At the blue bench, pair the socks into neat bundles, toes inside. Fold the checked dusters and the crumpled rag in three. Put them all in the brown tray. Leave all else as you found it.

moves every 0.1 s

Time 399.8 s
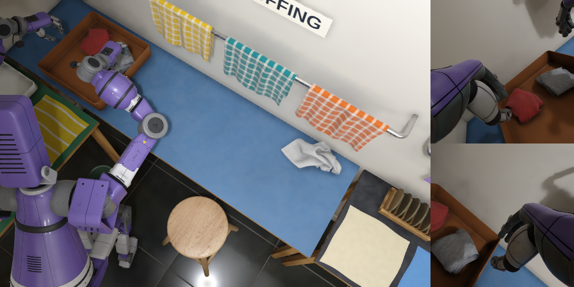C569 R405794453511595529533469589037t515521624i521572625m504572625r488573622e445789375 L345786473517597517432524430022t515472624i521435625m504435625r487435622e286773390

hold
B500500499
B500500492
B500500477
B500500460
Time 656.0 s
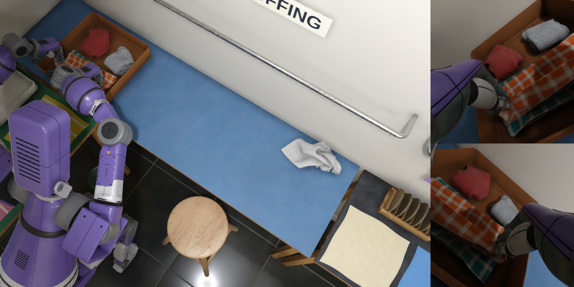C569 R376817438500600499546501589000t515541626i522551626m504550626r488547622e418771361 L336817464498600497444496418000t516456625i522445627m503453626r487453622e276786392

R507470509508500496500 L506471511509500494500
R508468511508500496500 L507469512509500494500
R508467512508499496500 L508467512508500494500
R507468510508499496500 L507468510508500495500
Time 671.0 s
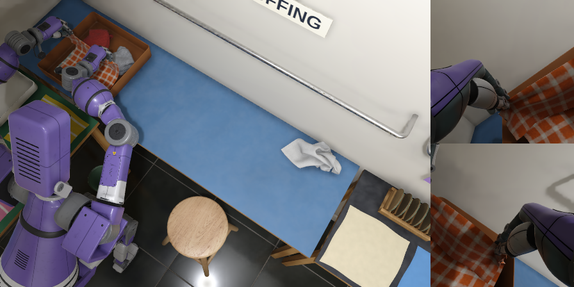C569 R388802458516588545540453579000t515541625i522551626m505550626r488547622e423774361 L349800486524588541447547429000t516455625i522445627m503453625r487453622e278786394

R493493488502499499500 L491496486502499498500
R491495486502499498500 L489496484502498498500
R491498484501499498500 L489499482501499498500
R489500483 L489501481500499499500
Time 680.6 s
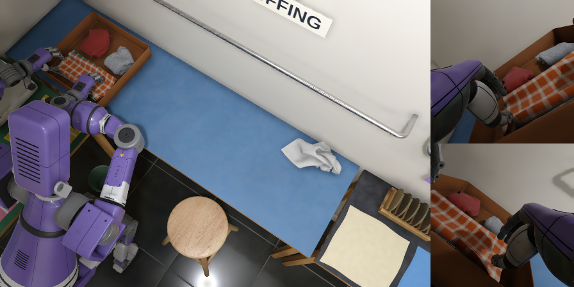C569 R375820436517589541536455582031t515524625i521569626m504570625r488570621e426787362 L335819462525589538450545426031t515476624i521430625m504430625r487430622e259785372

R498487497497500501500e497489501 L499489500497500502500
R496474495493501503500e497481500 L499478500493500504500
R498467497489502504500e495472499 L501471501490501506500
R501468502487502505500e492465498 L503470503488501508500
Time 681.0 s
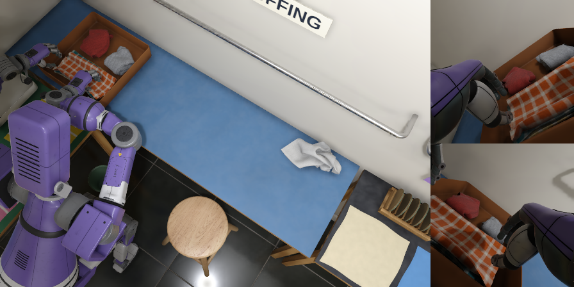C569 R374811434515593533539464585031t515524625i521569626m504570625r488570621e425780362 L334812462520593530448536423031t515476624i521431625m504430625r487430622e261785375

R505469507486503506500e491462496 L506469507487501509500
R507470509486503507500e490464495 L508470508488500509500e517501523
R505481506491502505500e492478496 L506481505492500506500
R502492502497500502500e498491498
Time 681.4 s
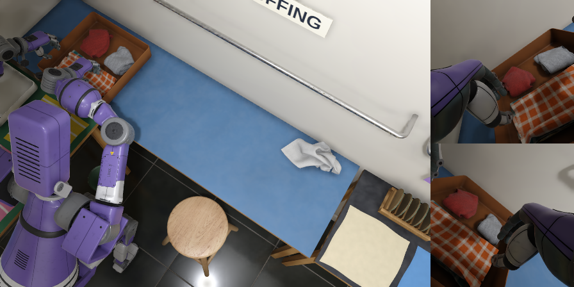C569 R376801436508598516544482588031t515524625i521569626m504570625r488570621e421767360 L337800464510598516444519419031t515476624i521431625m504430625r487430622e270784386

R500500500 L500500501
hold
hold
Re500490497
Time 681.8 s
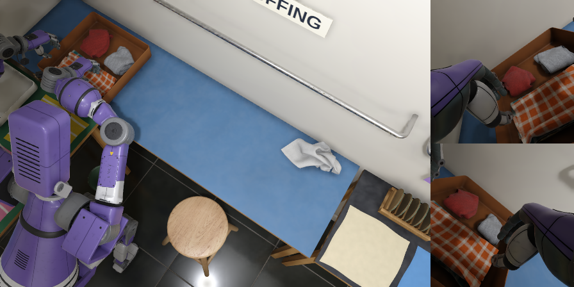C569 R376801436508598516544483588031t515524625i521569626m504570625r488570621e421767360 L337800464509598515444518419031t515476624i521431625m504430625r487430622e271784387

Re497480495
R500499500e496476493
R500501500499500500500e495481494 L500502500499500500500
R499509501495499503500e497498500 L500510499495500503500
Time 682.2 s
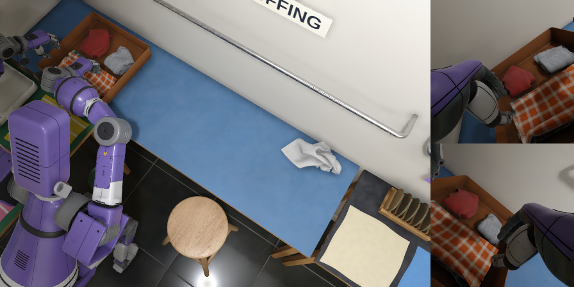C569 R376801436508599515544483588031t515524625i521569626m504570625r488570621e420759358 L336801464509599514444517419031t515476624i521431625m504430625r487430622e270784387

R497518502490499505500 L501518499490500506500
R497522503487498506500 L501521499488500508500
R496521501487498506500 L500520499488500508500
R496520499488498506500 L498520498489500508500
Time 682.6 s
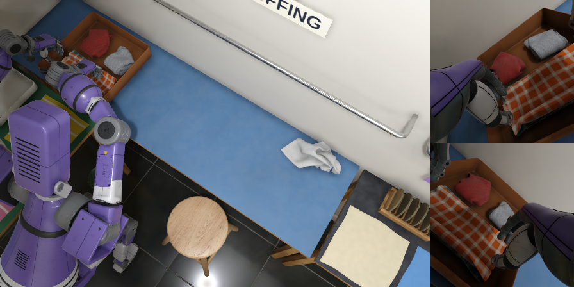C569 R374810436499600497542503591031t515524625i521569626m504570625r488570621e418764360 L336809463498600497443497418031t515476624i521431625m504430625r487430622e275785392

R497519498488498505500 L498520497489500508500
R496519497487497505500 L497520496488500508500
R495517497488497505500 L496517496489500507500
R497511498 L497510498
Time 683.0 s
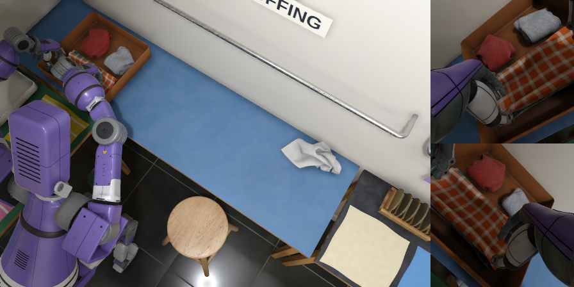C569 R372817435492598480538521590031t515524625i521569626m504570625r488570621e414770361 L334817461488598482445479420031t515476624i521431625m504430625r487430622e280786395

L499503499498500502500
R500499499500500500500
hold
R500501500t500504500i500496500m500497500r500497500 L500501501t500498500i500502500m500503500r500504500
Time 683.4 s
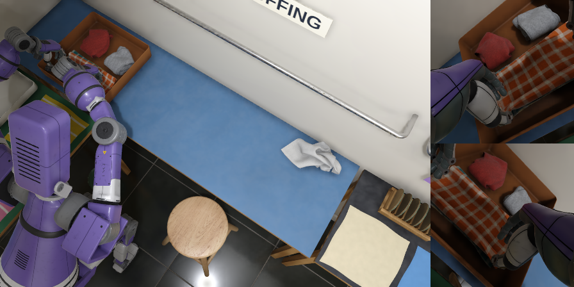C569 R372817434492598480537522590031t515524625i521569626m504570625r488570621e413771362 L334817461487597481445477420031t515476624i521431625m504430625r487430622e281786396

R500503500t500505499i500497499m500499500r500496500 L500503501t500496500i500504500m500504500
R500506500t501514496i500492498m500497499 L500506500
R499509500t500502500i500499500m500500501 L500509500t500497500i500501500m500501500
R499511499t500508498i500495499m500497499 L501511500t501488497i500506498m500503499
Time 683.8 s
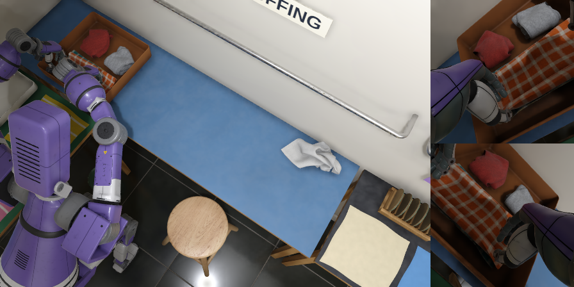C569 R372820434492598480537522590018t516533623i521564625m504567625r488566621e414772362 L334820461487597481445477420023t515472624i521434625m504434625r487434622e281787396

R499512499500500501500t499495502i500502501m500499501 L501512500t500499500i500501500m500501500
R500512499t500502500i500499500m500498500 L501512499t501493498i500505499m500503499
R500511499t500494502i500503501 L501511499t499505502i500498502m500499501
R499510499499500500500t500496501 L501510500i500498501
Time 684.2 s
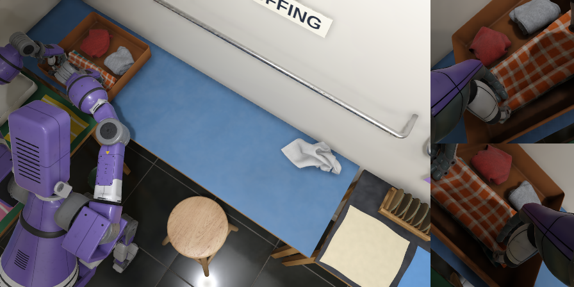C569 R372824434491598480537522590017t515532624i521563625m504565625r488566621e415775362 L335824460487597482445478420015t516467623i521438625m504436625r487434622e280788395

R499508499e499501500 L500508501
R499506499 L500506500
L500503500t500501500
hold
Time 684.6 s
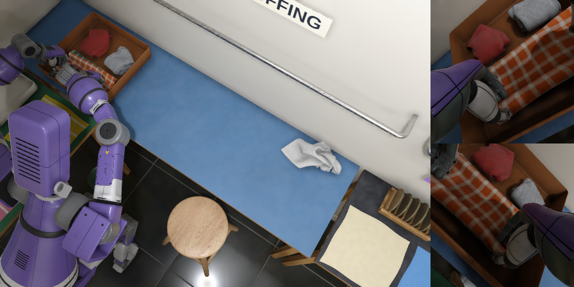C569 R372827433491597479537523590022t515528625i521565625m504565625r488566621e415775362 L335827461487597482445478420022t515472624i521435626m504435625r487434622e280789395

hold
Rt500502500 L500500500t500499500i500501500m500501500r500501500
R500500500t500506500i500495500m500495500r500495500 Lt500495500i500505500m500505500r500506500
R499501500 L499501499
R499501499t500506500i500495500m500495500r500495500 Lt500495500i500506500m500506500r500506500
R499501499t500505500i500495500m500495500r500495500 L499501499t500495500i500506500m500506500r500506500
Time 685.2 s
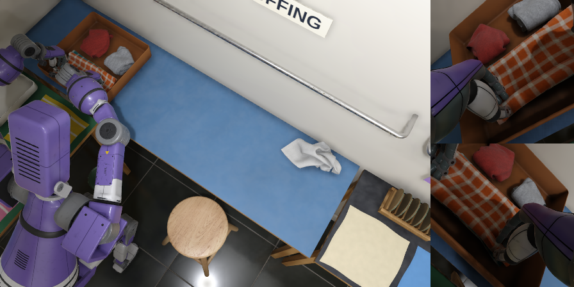C569 R371827433491597479537523590010t515535625i521560625m504560625r488561621e415776362 L334827460487597482445478420011t515466624i521441626m504441626r487441622e279789395

R500501499t500505500i500495500m500495500r500495500 L500501499t500495500i500506500m500506500r500506500
R499502499t500505500i500495500m500495500r500495500 L499501499t500495500i500506500m500506500r500506500
Rt500506500i500494500m500495500r500495500 L499501499t500495500i500506500m500506500r500506499
R499501499t500506500i500494500m500495500r500495500 L499501499t500495500i500506499m500506500r500506499
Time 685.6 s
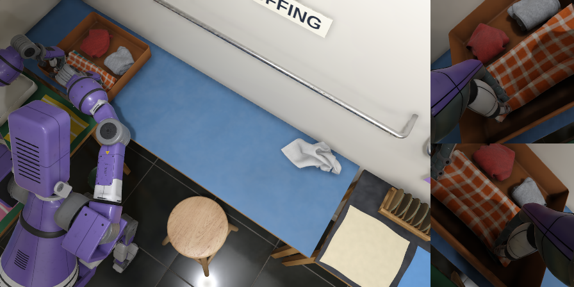C569 R371827433491597479537523590000t515541625i521554626m504554626r488555622e415776362 L334827460487597482445478420000t515462625i521447626m504448626r487449622e279789394

Rt500506500i500494500m500495500r500495500 Lt500494500i500507498m500506499r500506500
Rt500506499i500493498m500495499r500495500 Lt500492499
Rt500504499i499496499m500499500r500495500 Lt501483494i499511496m500506497
Rt502519493i498488495m500494497 Lt503468485i498519492m501510494
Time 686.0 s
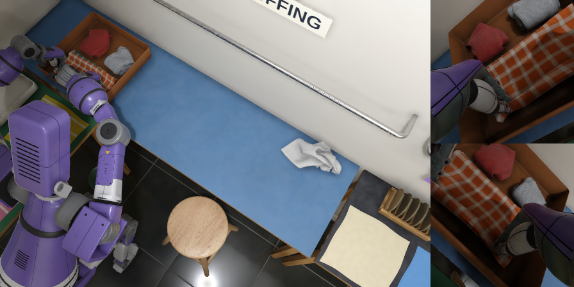C569 R371828433491597479537523590000t514541626i522550626m504550625r488549622e415776362 L334828460487597482445478420000t515462626i522448626m504449627r487453622e279789394

Rt504534485i497481491m501490495 Lt505458477i497526488m501513492
Rt506542478i497475487m501487494
hold
Rm501488493
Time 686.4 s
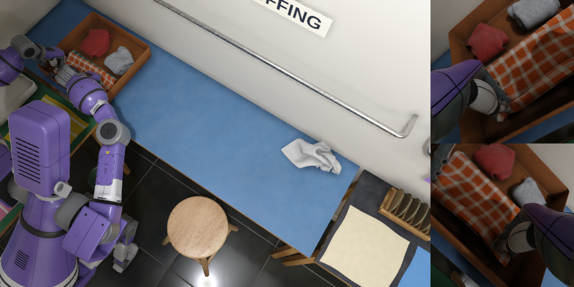C569 R371827433491597479537523590000t514548624i522551626m506550626r488547622e415776362 L334828460487597482445478420000t515461626i521449626m507450626r487453622e279789394

hold
hold
R500496500502500499500 L500496500502499499500
R501491501504500498500m503488494 L501492501504499497500
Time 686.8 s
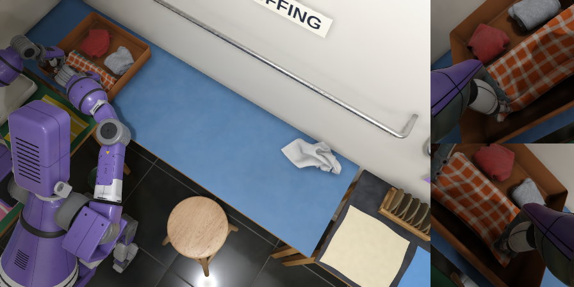C569 R371827433492598481538521590000t513551623i522549625m502548625r488547622e415775362 L334827460488598483445479419000t515461626i521449626m507450626r487453622e278789394

R502489502505501498500 L501488501505500496500
R502489502505501498500 L501489501504500497500
R502489502506501498500m501487493 L501489501504500497500
R502489501505500498500 L502489502505500497500
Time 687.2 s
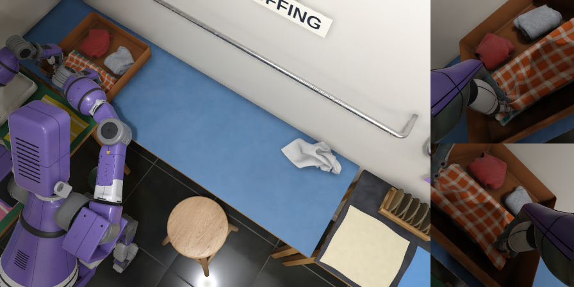C569 R372822434495599488539513591000t514551623i522549625m504549626r488547622e417773362 L335822461493599489444487418000t515461626i521449626m507450626r487453622e276788392

R502489502505500498500t501492501i499502501m499501500r500504500 L501489501505500497500
R501491502505500498500t500492501i500502501 L501491501504500497500
R501494501t500492500m499502500r500503500 L500494501
Ri501501500 L500497500501500499500
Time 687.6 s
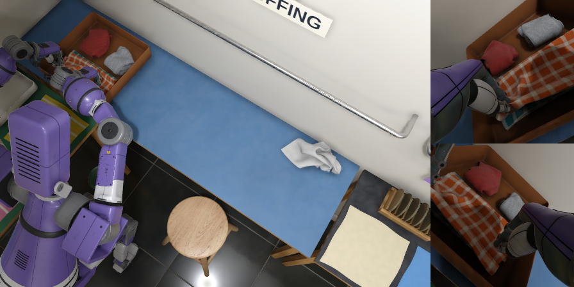C569 R373819435497600494539507592000t513547622i522551626m503549626r488551622e418770361 L335819461496600494444493418000t515461626i521449626m507450626r487454622e275788391

Rt500496500i501500500
Rt500499500i500499500 L500500500
Rt500499500i500499500
Rt500498500i500499500m499502501r500501500
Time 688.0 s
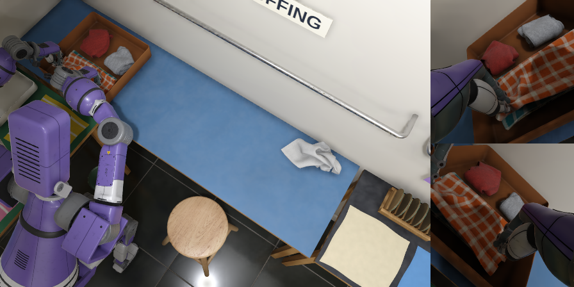C569 R373819435497600494539507592000t513547622i523551626m503549625r488551622e419770361 L335819461496600494444493417000t515461626i521449626m507450626r487454622e275787391

R499502500500501500500t499492501i501504501m499507501r500505500
R499504501499501500500t499483502i501513502m498513502r500511500
R498507501498501500500t500480502i502517502m500516501r499518502
R498508501498501501500i500515501r500512501
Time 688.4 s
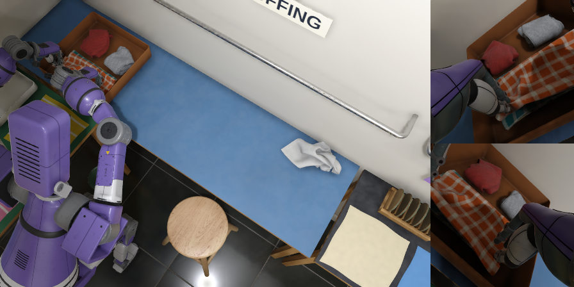C569 R372821435497600492540509591017t513530624i524560628m502564627r487565623e417771361 L335819461496600494444493417000t515461626i521449626m507450626r487454622e275787391

R498509500498501501500t501493500i500510499m501508500r500505499
R499508500i499505498m501502499r501500499
R499508500t501500500i498502498r500500499
R499508500
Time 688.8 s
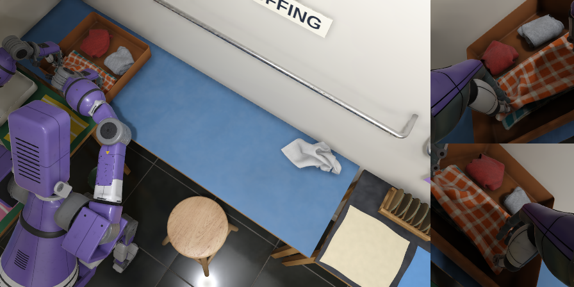C569 R372824435496599490541510591027t513526623i523567626m503568626r488567622e416773362 L335819461496600494444493417000t515461626i521449626m507450626r487453622e275787391

R499508499
R500508499t501500501m501500500e501509502
R500508500t501501501i499500500
R500507500
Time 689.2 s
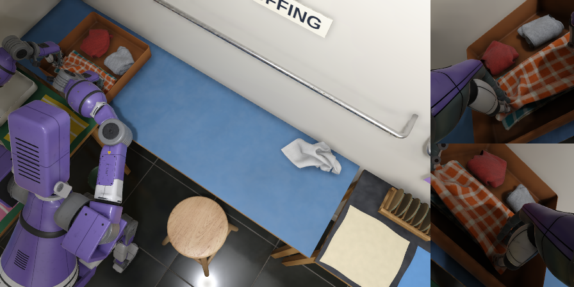C569 R371827435496599491541510591026t514526624i521567626m504567626r487567621e417776362 L335819461496600494444493417000t515461626i521449626m507450626r487454622e275787391

R500506500t501501500m500499499
R500504500
hold
hold
R500500501500501500500 L501501501
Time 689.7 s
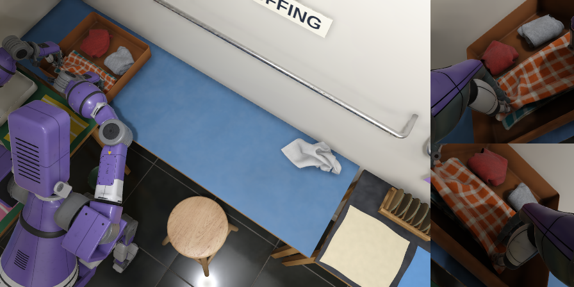C569 R371829435496599491541510591025t515527624i521567626m504566625r487567621e417777362 L335819461496600494444493417000t515461626i521449626m507450626r487454622e275787391

R501499501501501500500
R502499502502501499500 L501501502501500499500
R502499502503500499500 L501501502
R502500502503500499500 L502502502501500499500
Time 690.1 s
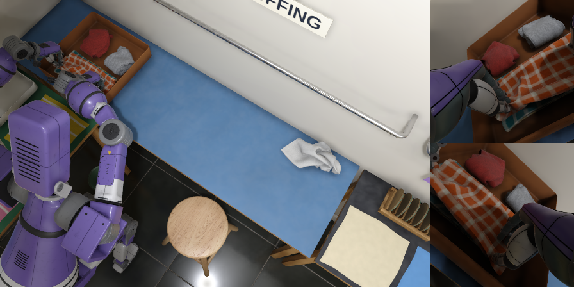C569 R372828435497600493542508590025t515527624i521567626m504566625r487567621e417777362 L336819462497600495444494417000t515461626i521449626m507450626r487454622e275788391

R503500503502501499500 L502502502501500499500
R503500503502501499500 L502502503502500499500
R502500503502501499500 L501501503
R503500503502501499500e501507501 L502501502
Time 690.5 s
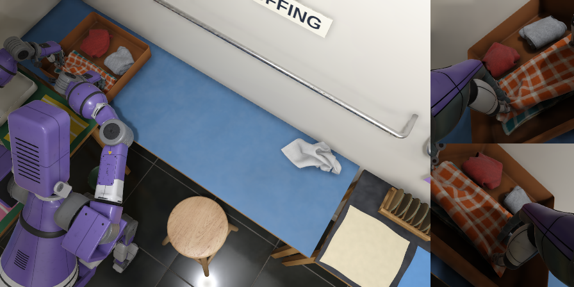C569 R373828437498600496543504590025t515527624i521567626m504566625r487567621e418777362 L336820463498600497444497417000t515461626i521449626m507450626r487454622e275788391

R503500504502501499500e500508501 L502501502501500499500e500498501
R503500504 L502502502502500499500e499498499
R503499504501501499500 L501501502e499498499
R503500504501501499500 L501502502501500499500
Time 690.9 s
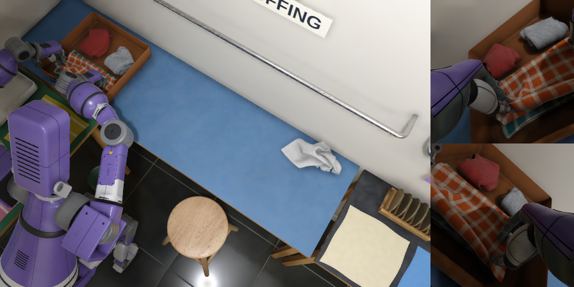C569 R374828438499600498544502590025t515527624i521567626m504566625r487567621e417779362 L337820464499600499444499417000t515461626i521449626m507450626r487454622e275787391

R503501504 L501502503
R503500504501500500500 L501501502501500499500
R502500502501500500500
L500500500
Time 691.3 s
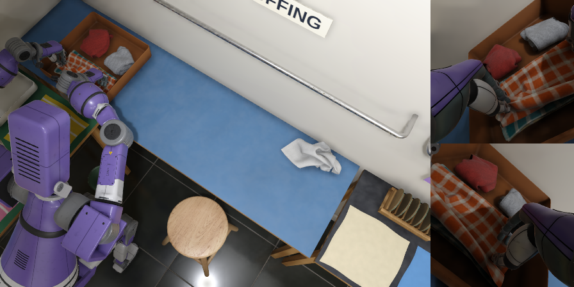C569 R376828440499600499545501589025t515527624i521567626m504566625r487567621e417779363 L338821465500600500444500417000t515461626i521449626m507450626r487454622e275788391

hold
hold
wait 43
R500495501500500501500t500498500i500501499m500502500r500502500 L501498501
R500491501500499503500 L501496502501500500500
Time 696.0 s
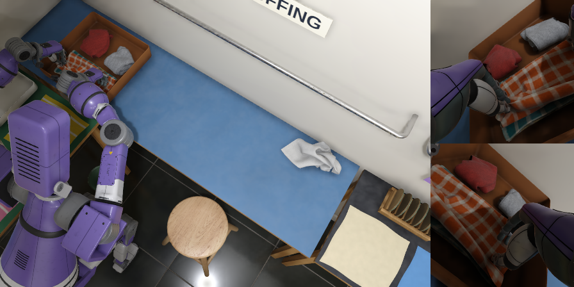C569 R376827440499600500545501589026t515526624i521567625m504567625r487568621e417779363 L338821465500600500444500417000t515461626i521449626m507450626r487454622e275788391

R500486501500498504500i500501500 L502493503
R498485500499498505500 L502492503502501499500
R498485499498498506500 L502492503
R498487499498498507500 L501492503502500499500
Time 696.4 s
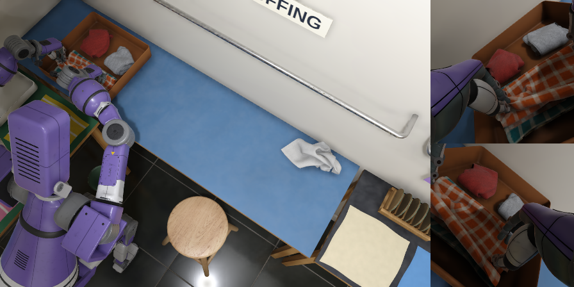C569 R375822440492600498542505590028t515525624i521568626m504568625r487569621e419777362 L339818466501600502443502418000t515461626i521449626m507450626r487454622e275787392

R498489499498498507500 L502492503
R497491498498498507500 L502492502501500499500
R496493496498499508500 L501493502501500499500
R496494495497499508500e508497498 L501493502502500499500
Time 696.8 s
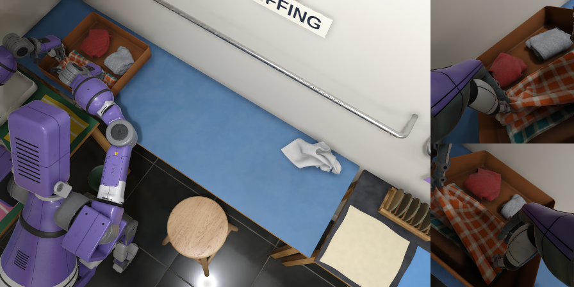C569 R373818438480598495539513591028t515525624i521568626m504568625r487569621e422777362 L339814467503600504443505418000t515461626i521449626m507450626r487454622e276787392

R495495495497499507500e506494498 L501493502
R495496496497499506500e504495498 L501494501501500499500
R496498496498500505500e504498499 L501496501
R497499497499500504500 L501497501
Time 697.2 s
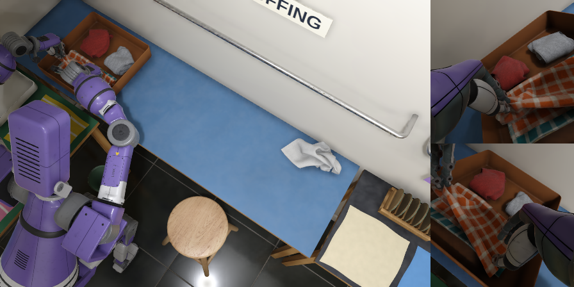C569 R371816437473596491537519591028t515525624i521568626m504568625r487569621e424775361 L340812468504600505443507418000t515462626i521449626m507450626r487454622e276787392

hold
hold
hold
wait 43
R497499502500500501500t500498500i500503500m500502500r500502500
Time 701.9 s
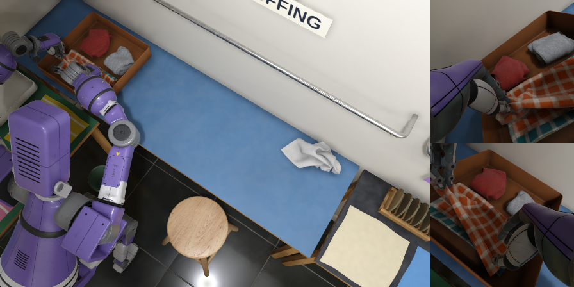C569 R370816436472595491537519591028t515525624i521568626m504568625r487569621e425775361 L340812468504600505443506418000t515462626i521450626m507450626r487454622e277787393

R493498504502501502500
R490498507503502502500i500502500
R489498508504502502500
R488499509504502502500
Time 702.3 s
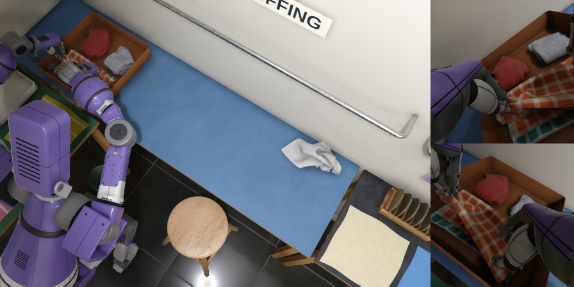C569 R366815440469595496538517591032t515523624i521571626m504570625r487571621e422776362 L340812468504600505443506418000t515462626i521450626m507450626r487454622e277787393

R489499508505502503500
R491500508505502503500
R491501507505502503500
R491504507
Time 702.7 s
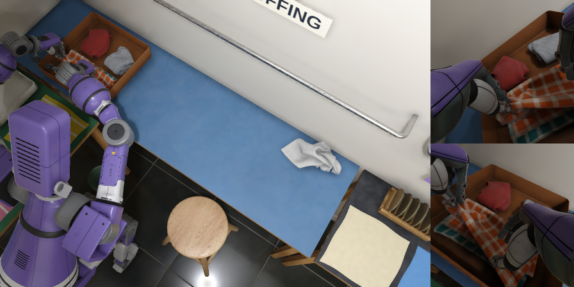C569 R362815443465594503540512591032t515523624i521571626m504570625r487571621e419777362 L340812468504600505443506418000t515462626i521450626m507450626r487454622e277787393

R491507507502501501500
R493511506502501500500
R495514504
R498516502
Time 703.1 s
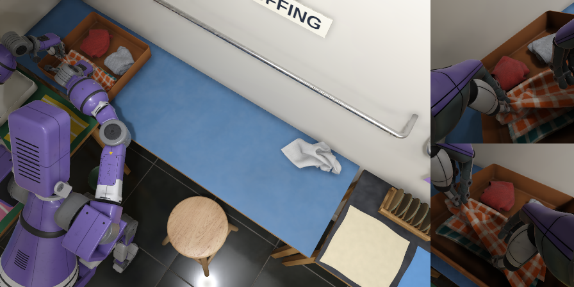C569 R359820445465594505541511591032t515523624i521571626m504570625r487571621e416779363 L340812468504600505443506418000t515462626i521450626m507450626r487454622e277787393

R500516501
R502513499500500499500e503503500
R504510498500500498500
R507506495499500496500
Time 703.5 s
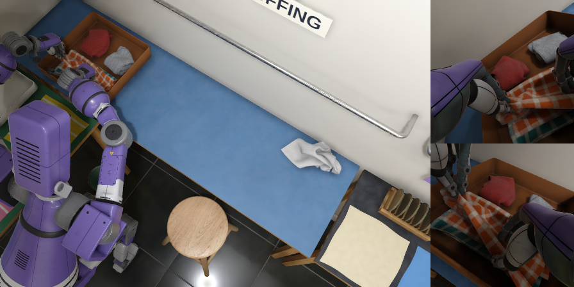C569 R361825445467594505541510591032t515523624i521571626m504570625r487571621e417781363 L340812468504600505443506418000t515462626i521450626m507450626r487454622e277787393

R511505493498501494500
R513503493498501493500
R512503493498500493500
R511502493497500493500
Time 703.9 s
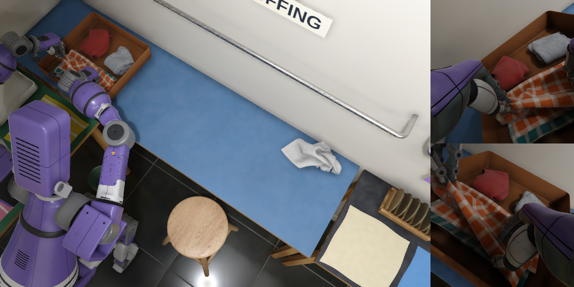C569 R365827442475597503543509590032t515523624i521571626m504570625r487571621e419780363 L340812468504600505443506418000t515462626i521450626m507450626r487454622e277787393

R511502494497500493500
R510502494497500493500
R509502495498500494500
R507501496498500495500
